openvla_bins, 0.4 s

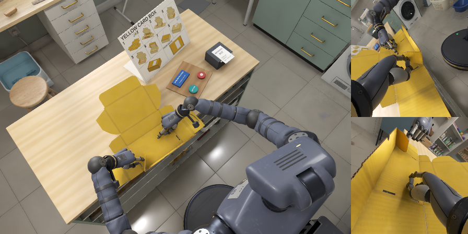R -36 75 1259, -12 49 86, -90 31 -30, 0, tips 33 78 94, 29 110 121, 6 40 64, -10 37 58, -22 37 54. L -213 230 1132, 1 43 90, -81 53 -25, 0, tips 33 -78 95, 28 -109 122, 6 -40 64, -10 -38 59, -22 -37 55. Base. Camera 2025, -1 -44 -90

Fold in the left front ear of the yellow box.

128 128 128 128 128 128 0 128 128 128 128 128 128 128 128 128 128 128 128 128 128 128 155 132 139 128 140 153 0 128 128 128 128 127 128 128 128 128 128 128 128 128 128 128 128 128 128
